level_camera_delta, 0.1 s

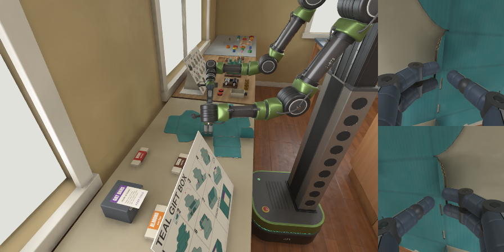R 114 628 1168, -5 93 -36, 9 36 93, 9, tips 0 -17 145, 12 10 144, -12 10 144. L 85 629 888, 3 93 36, 10 -36 93, 10, tips 0 16 145, 12 -10 144, -12 -10 144. Base. Camera 1554, -2 57 82, 100 3 0

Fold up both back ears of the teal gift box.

R501507500502500499497t500500500i500496500m500496500 L501507500499500499495t500500500i500505499m500505500 B500500500
